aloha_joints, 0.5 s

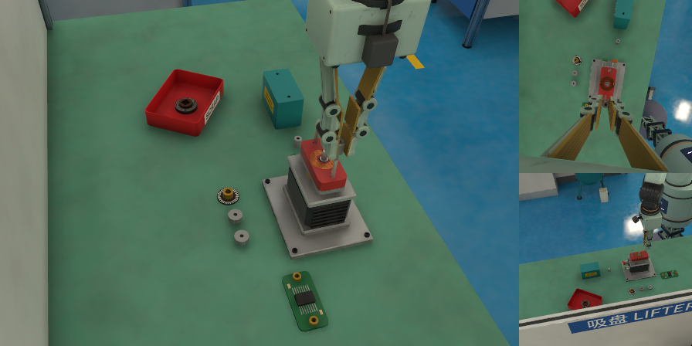R joints -41 30 119 0 31 -124, 515 422 216, 0 0 -100, -25 -97 0, 15. Torso joints 166. Base. Camera 102 818 732, 58 -36 -73, -50 -87 3
[-0.717, 0.524, 2.078, -0.002, 0.542, -2.170, 0.08, 0.166, 0.000, 0.000, 0.000]

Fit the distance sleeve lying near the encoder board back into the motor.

[-0.717, 0.539, 2.086, -0.001, 0.518, -2.170, 0.05, 0.166, 0.000, 0.000, 0.000]
